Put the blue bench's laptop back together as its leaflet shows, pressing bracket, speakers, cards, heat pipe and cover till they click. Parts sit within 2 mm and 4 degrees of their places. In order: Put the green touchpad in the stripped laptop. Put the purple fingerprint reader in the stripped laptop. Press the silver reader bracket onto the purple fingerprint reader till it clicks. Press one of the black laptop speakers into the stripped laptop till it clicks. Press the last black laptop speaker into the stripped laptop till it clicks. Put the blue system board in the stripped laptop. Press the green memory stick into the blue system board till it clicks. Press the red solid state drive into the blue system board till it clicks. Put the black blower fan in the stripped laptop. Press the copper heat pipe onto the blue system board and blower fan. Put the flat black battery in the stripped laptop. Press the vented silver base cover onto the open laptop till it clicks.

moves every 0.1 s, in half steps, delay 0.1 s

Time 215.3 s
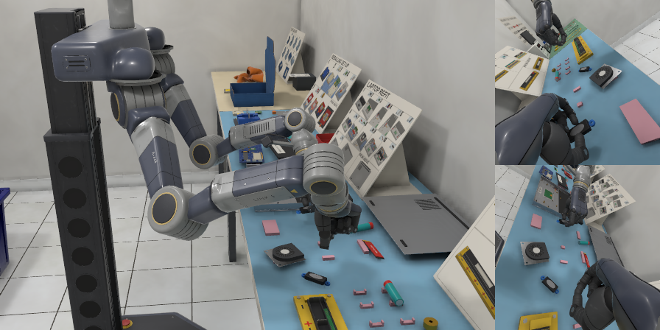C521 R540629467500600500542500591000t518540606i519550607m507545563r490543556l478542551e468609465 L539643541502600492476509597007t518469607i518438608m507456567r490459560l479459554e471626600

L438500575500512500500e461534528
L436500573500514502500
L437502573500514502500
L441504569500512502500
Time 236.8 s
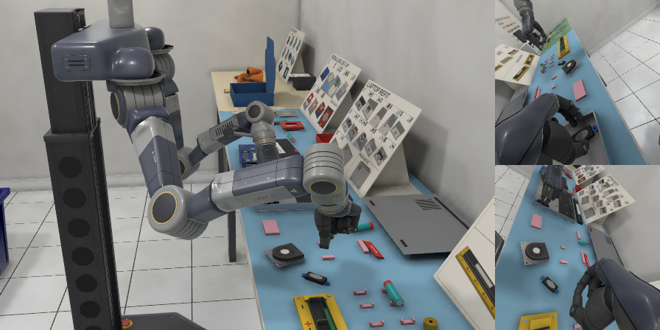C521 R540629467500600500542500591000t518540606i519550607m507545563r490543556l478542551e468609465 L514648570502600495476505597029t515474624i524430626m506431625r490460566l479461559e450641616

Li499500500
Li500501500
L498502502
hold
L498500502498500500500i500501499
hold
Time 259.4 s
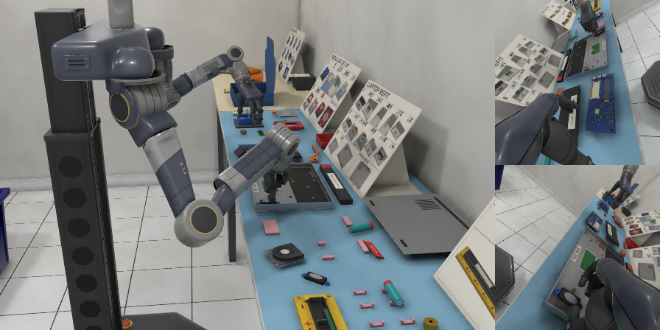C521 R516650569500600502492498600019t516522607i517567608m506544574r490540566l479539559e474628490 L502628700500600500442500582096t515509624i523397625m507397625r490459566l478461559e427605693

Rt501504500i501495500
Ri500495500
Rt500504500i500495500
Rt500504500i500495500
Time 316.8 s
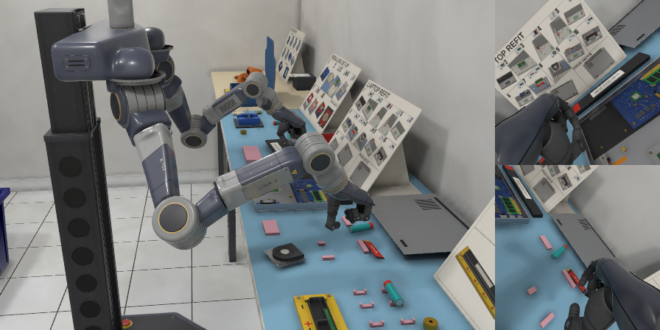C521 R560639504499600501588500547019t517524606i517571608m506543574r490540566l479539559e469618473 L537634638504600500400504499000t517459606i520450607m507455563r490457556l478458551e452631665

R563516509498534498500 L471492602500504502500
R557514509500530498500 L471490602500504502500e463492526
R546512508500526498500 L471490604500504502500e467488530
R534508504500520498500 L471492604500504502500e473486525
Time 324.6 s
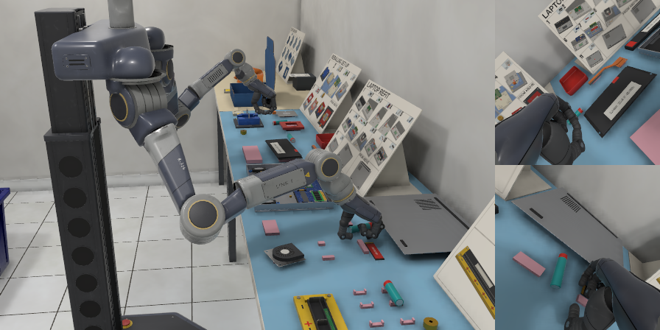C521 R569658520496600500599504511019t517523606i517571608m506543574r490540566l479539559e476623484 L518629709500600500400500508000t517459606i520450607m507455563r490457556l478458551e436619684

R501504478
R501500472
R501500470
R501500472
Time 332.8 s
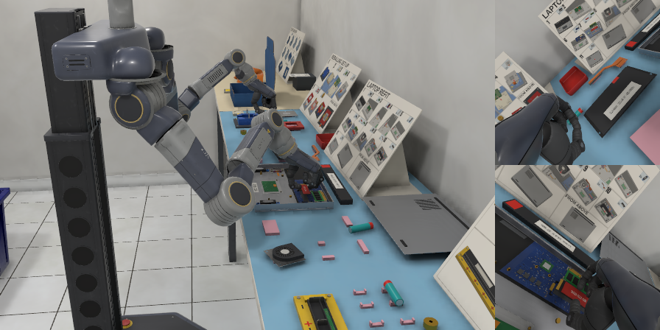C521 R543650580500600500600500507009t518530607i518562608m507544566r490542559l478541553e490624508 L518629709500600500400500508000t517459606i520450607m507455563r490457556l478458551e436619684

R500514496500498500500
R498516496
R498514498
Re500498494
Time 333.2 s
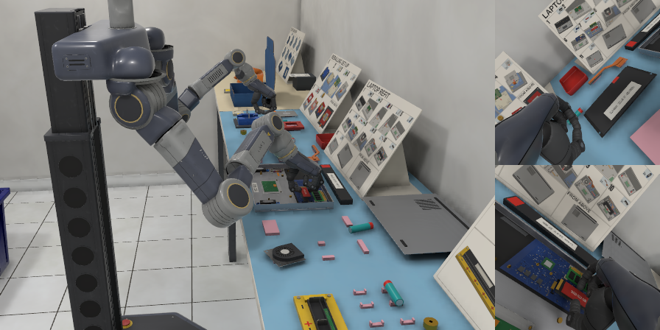C521 R543653580499600500600501508009t518530607i518562608m507544566r490542559l478541553e488625508 L518629709500600500400500508000t517459606i520450607m507455563r490457556l478458551e436619684

hold
hold
R498504498502498498500
R498510496t499501499i501496498
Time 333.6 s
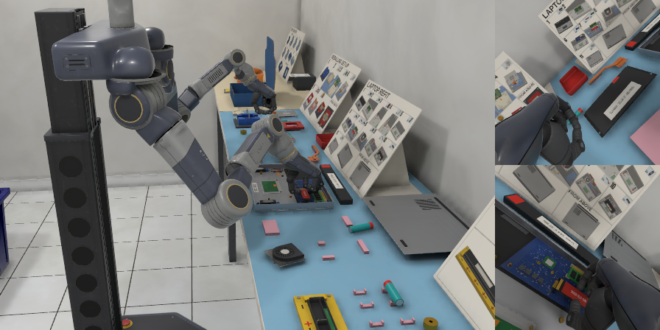C521 R543653580500600500600500508009t518530607i518562608m507544566r490542559l478541553e488625507 L518629709500600500400500508000t517459606i520450607m507455563r490457556l478458551e436619684

R498508496t500501500i500499500
Rt500499500i500501500
Rt500498500i500503500
Rt500496500i500504500
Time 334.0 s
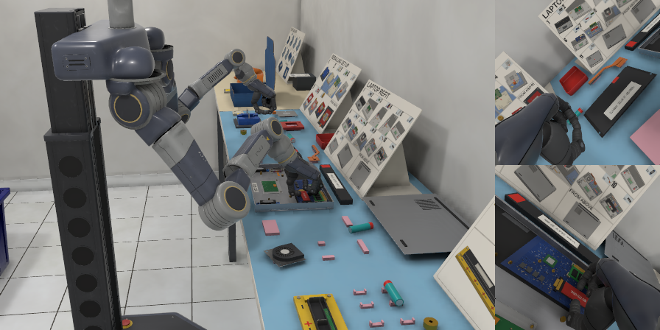C521 R543655580500600500600500508009t518530607i518562608m507544566r490542559l478541553e487626507 L518629709500600500400500508000t517459606i520450607m507455563r490457556l478458551e436619684

Rt500498500i499504500m500500502r500500502l500500502
hold
Ri499503500
Rr500499501l500499500
hold
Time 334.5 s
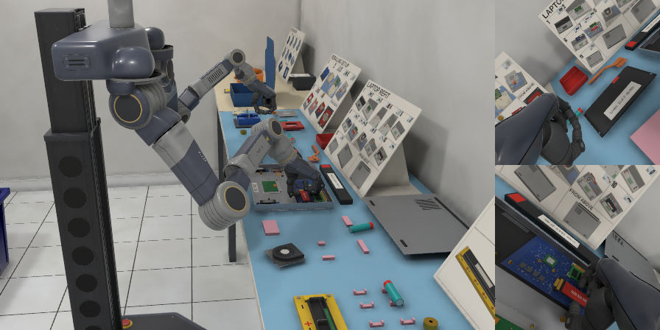C521 R543655580500600500600500508014t518527607i517567608m507544568r490542561l478541555e487626507 L518629709500600500400500508000t517459606i520450607m507455563r490457556l478458551e436619684

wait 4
R500500498
hold
hold
hold
R500492498
R500488498t500505499i500496500m500499506r500499505l501499505
R498490498i501495500
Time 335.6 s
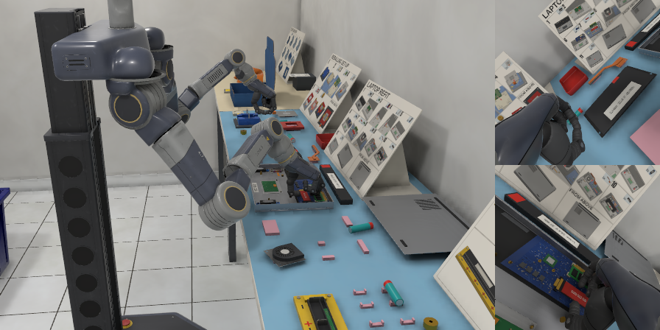C521 R543654580500600500600500508015t518527607i517568608m507544568r490541561l478540555e487626507 L518629709500600500400500508000t517459606i520450607m507455563r490457556l478458551e436619684

Ri501495500
Rt500502500i501495500
Ri500495500
Rt500501501i500495500
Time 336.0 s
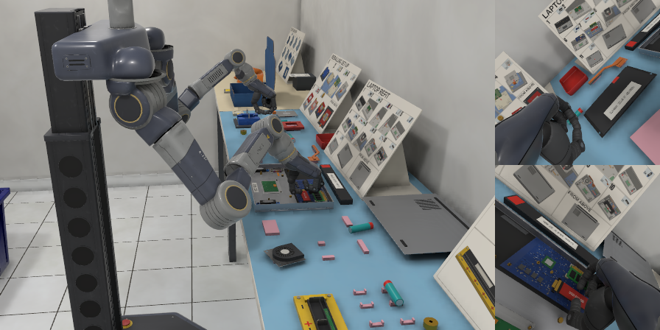C521 R543653580500600500600500508005t518532606i518561608m507543574r490540566l479539560e488625507 L518629709500600500400500508000t517459606i520450607m507455563r490457556l478458551e436619684

Rt500502500i500495500
Rt500503500i501495500
Rt500504500i501495500
Ri501495499
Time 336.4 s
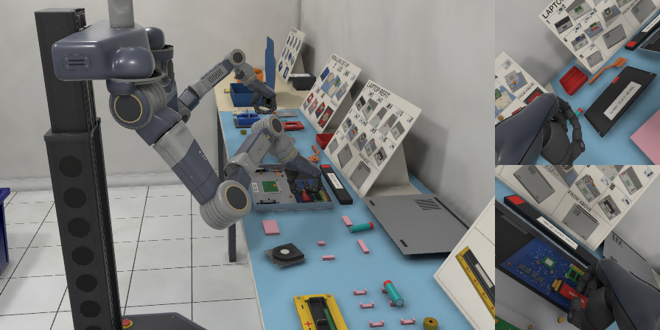C521 R543653580500600500600500508001t518534606i519556608m507543574r490540566l479539560e488625507 L518629709500600500400500508000t517459606i520450607m507455563r490457556l478458551e436619684

Rt500503500
Rt500503500
R498500498t500504500i500499500
R500506496t500505499
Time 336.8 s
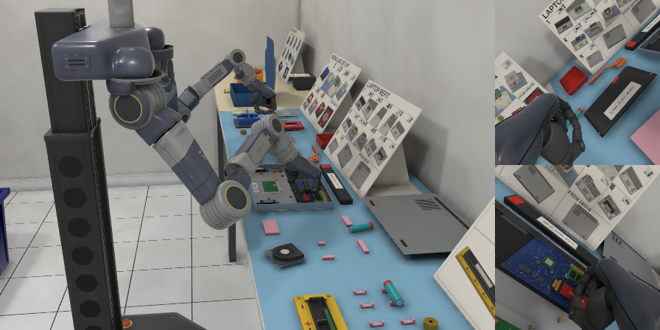C521 R543653580500600500600500508000t518538607i519551608m507543574r490540566l479539560e488625507 L518629709500600500400500508000t517459606i520450607m507455563r490457556l478458551e436619684

R502512494500502500500t500500499
R502508496t500503498i500496498m500500499r500501499l500500499
R500502496m500500497r500500497l501500497
R500490496
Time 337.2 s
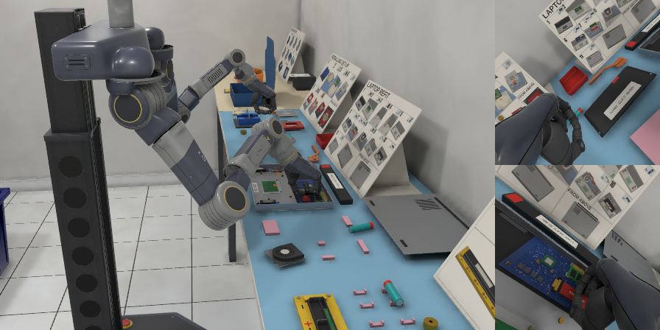C521 R543654579500600501600500508000t517539606i519551607m507543574r490540566l479539559e487626507 L518628709500600500400500508000t517459606i520450607m507455563r490457556l478458551e436619684

R500474496m500500497r500500497l501500497e516486499
R498450498m500500497r500500497e526476501
R496434498m500500497r500500497l500501498
R498442498m500500497r500501498
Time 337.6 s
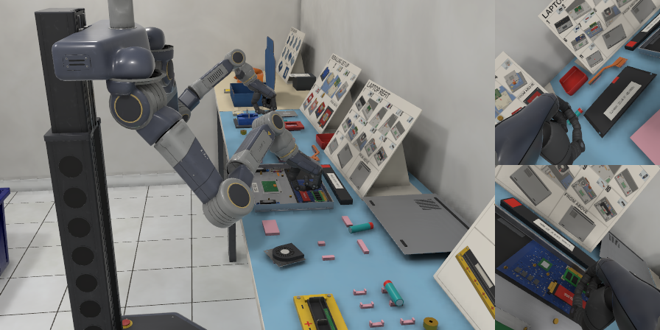C521 R543647579500600500600500507000t517539606i519550608m507544569r490540562l479539556e492622507 L518629709500600500400500508000t517459606i520450607m507455563r490457556l478458551e436619684

R498458498m500501498r500501498l500501499
R498478498l500501499
Rr500501499
R500498498r500501499
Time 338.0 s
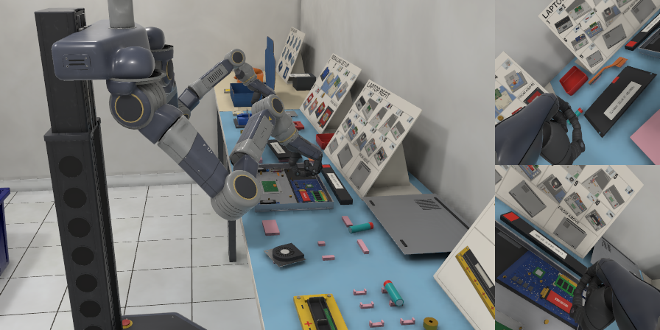C521 R543639579500600500600500507000t517539606i519550608m507544567r490541560l479540554e494620508 L518629709500600500400500508000t517459606i520450607m507455563r490457556l478458551e436619684

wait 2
Rt501499503i499503505m499499503
Rt501485514i497519516m499497520r500500501
Rt497466518i499538518m498518547r500500502l500500502
Rt497457513i504546510m498551553l501499504
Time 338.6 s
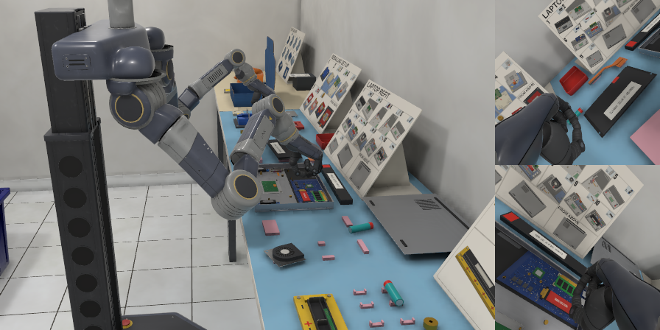C521 R543639579500600500600500507006t518531616i517563620m506541580r490542560l478541554e494620508 L518629709500600500400500508000t517459606i520450607m507455563r490457556l478458551e436619684

Rt500468504i506530502m500562535r500500502l500499503
Rt500483499i506517498m502544511r500500502
Rt500491498i503507498m502520500r500500502l500500502
Rr500500502
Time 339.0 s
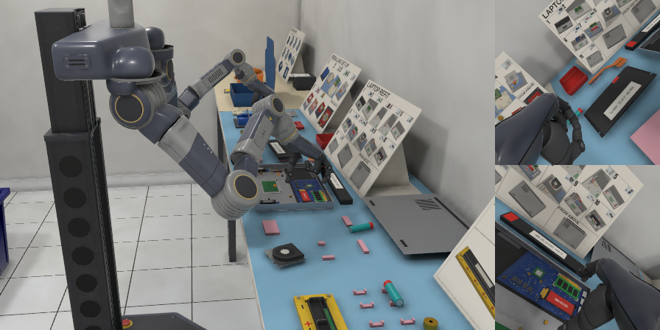C521 R543639579500600500600500507093t516493625i522602626m505600626r490541562l478540557e494620508 L518629709500600500400500508000t517459606i520450607m507455563r490457556l478458551e436619684

Rr500500502
R498498496t500505501i500496501m500496500r500499503l501499501
R495498484500498500500t500511501i500487501m500488500
R490500468500496500500t499513501i500489500
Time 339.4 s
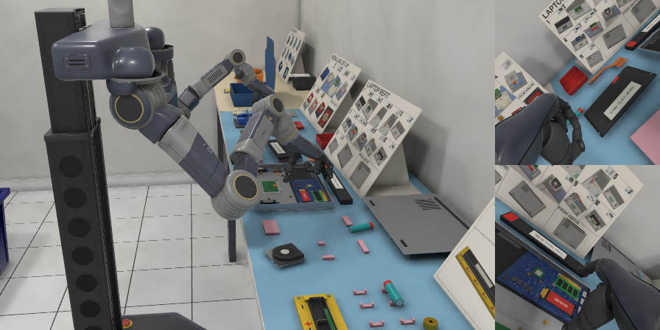C521 R543639579500600500600500508096t516491624i523601626m506604626r490541565l479539559e493620507 L518629709500600500400500508000t517459606i520450607m507455563r490457556l478458551e436619684

R485500445500492500500t499505500i500493499m500491500
R478500421500490498500t500504500i500499499e451520436
R475500405500488498500t500504500m500498500e436520427
R475500397500488500500t500509500i500497500m500497499r500500498l500501498e423522432
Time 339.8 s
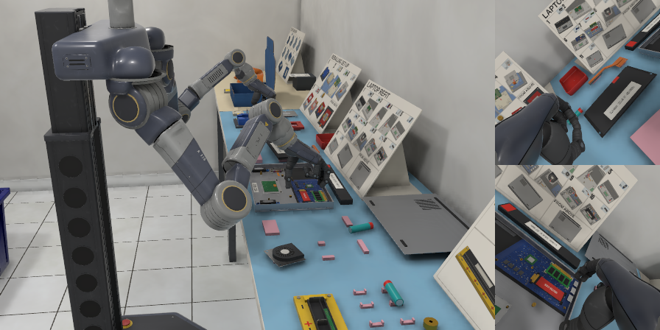C521 R540639567501600500599499513077t515500625i523591626m506593626r490540566l479539559e486623498 L518629709500600500400500508000t517459606i520450607m507455563r490457556l478458551e436619684

R473500395500488500500t500502500i500499500m500499500r500500499l500501500e415522440
R473500395500486500500t500498500i500501500r500500501l500500501e411518448
R473500395500486500500r500500501e410512456
R473500395500488500500t500497500e410506464
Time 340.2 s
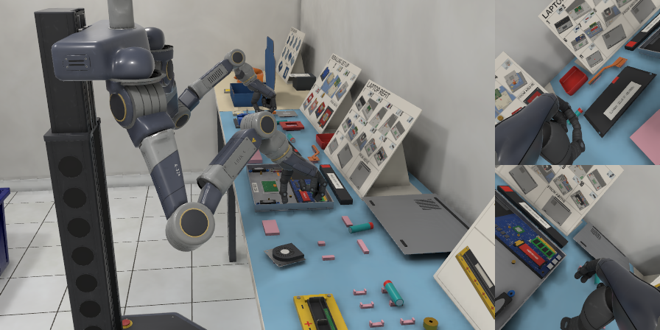C521 R534639542501600501597499524072t515504625i523591625m506591626r490540566l479539560e462629482 L518629709500600500400500508000t517459606i520450607m507455563r490457556l478458551e436619684

R475500393498488500500
R475500393498486500500
R473500395500486500500
R475500397500488500500
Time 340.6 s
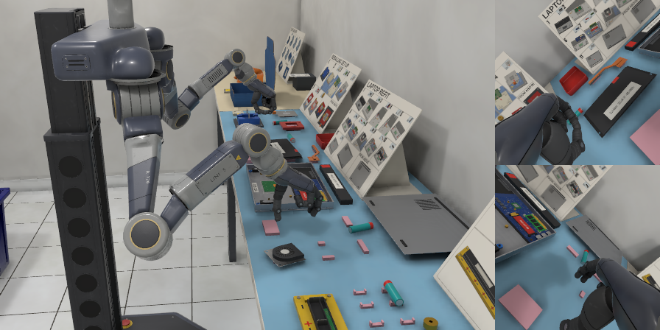C521 R529639522502600501594498533074t515502625i523592625m506591626r490540566l479539560e447629478 L518628709500600500400500508000t517459606i520450607m507455563r490457556l478458551e436619684

R477506407498488502500
R480514425498490502500
R488522457e472500503
R495526486500498500500e482506509
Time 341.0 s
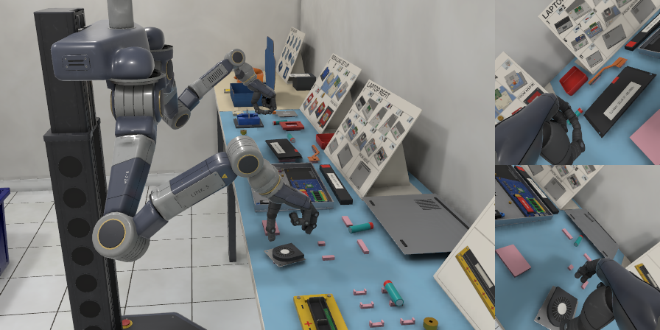C521 R524641502501600501591499541074t515502625i523592625m506591626r490540566l479539560e435629476 L518628709500600500400500508000t517459606i520450607m507455563r490457556l478458551e436619684

R500518498
hold
R498500500
hold
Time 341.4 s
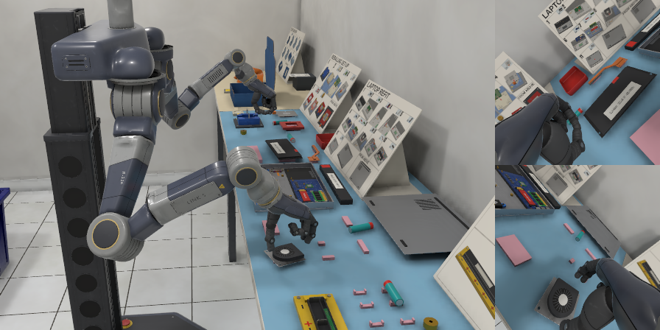C521 R524645500501600501591499542074t515502625i523592625m506591626r490540566l479539560e433629478 L518629709500600500400500508000t517459606i520450607m507455563r490457556l478458551e436619684

hold
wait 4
R496514506
R493530512
R494532508
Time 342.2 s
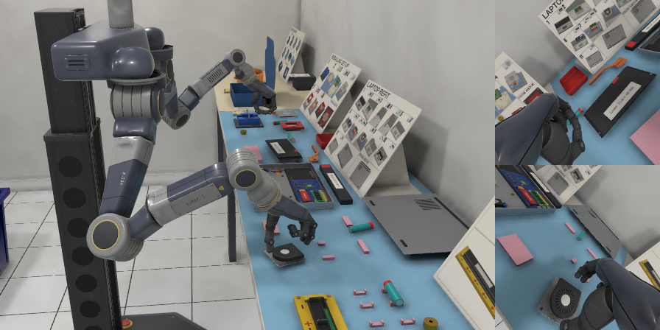C521 R523648501501600501591499542074t515502625i523592625m506591626r490540566l479539560e431631481 L518628709500600500400500508000t517459606i520450607m507455563r490457556l478458551e436619684

R498528502
hold
R498504498
hold
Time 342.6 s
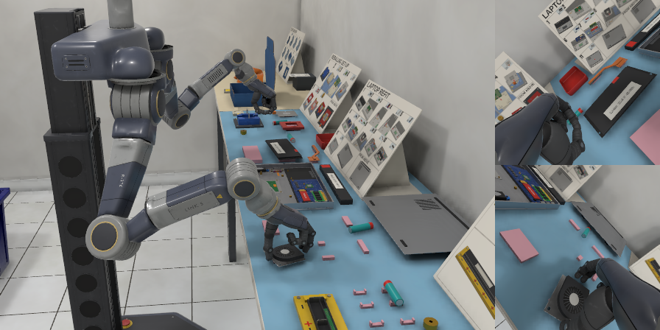C521 R523652502501600501591499542074t515502625i523592625m506591626r490540566l479539560e430633483 L518628709500600500400500508000t517459606i520450607m507455563r490457556l478458551e436619684

hold
Rt500499500i500496500m500496500
Ri500495500m500495500
Ri500495500m500495500
Ri500495500m500495500
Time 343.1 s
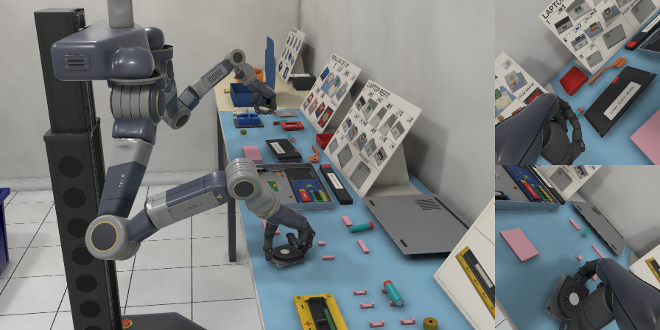C521 R523652502501600501591499542071t515501625i523587625m506587626r490540566l479539560e430633483 L518629709500600500400500508000t517459606i520450607m507455563r490457556l478458551e436619684

Ri500495500m500495500
Ri500495500m500495500
Ri500495500m500495500
Ri500495500m500494500
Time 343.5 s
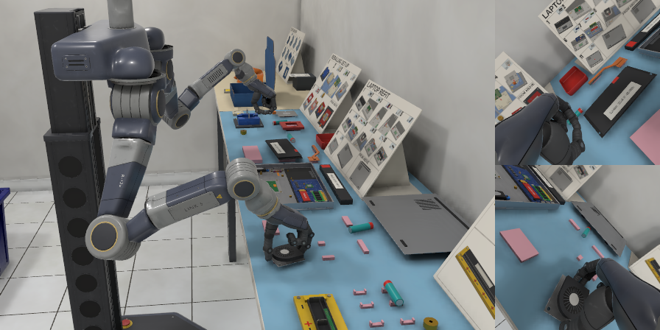C521 R523652502501600501591499542066t515500624i523581625m506581626r490540566l479539560e430633483 L518629709500600500400500508000t517459606i520450607m507455563r490457556l478458551e436619684

Rt500503500i501500500m500499499
Rt500509501i500499500m500499499r500500498l500500498
Rr500500497l501500497
Ri500497500m500496500
